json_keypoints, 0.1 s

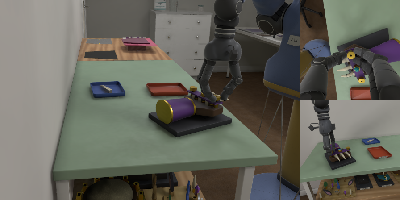R 716 95 923, 0 0 -100, 91 -42 0, 17, tips 0 -20 176, 15 20 178, -15 19 178. Camera 1366 749 1225, -49 -80 -34, -86 51 3
{"arm": {"points": [716.3, 94.9, 1043.0, 698.9, 102.3, 923.1, 732.7, 86.8, 923.0], "thumb": [0.0, -20.3, 176.4], "index": [15.2, 19.5, 178.3], "middle": [-15.2, 19.1, 178.1]}}

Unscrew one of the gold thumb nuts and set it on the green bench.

{"arm": {"points": [717.2, 96.0, 1042.9, 703.2, 112.1, 922.9, 730.5, 78.3, 923.0], "thumb": [0.0, -23.8, 176.4], "index": [15.2, 22.5, 178.2], "middle": [-15.2, 21.9, 178.0]}}
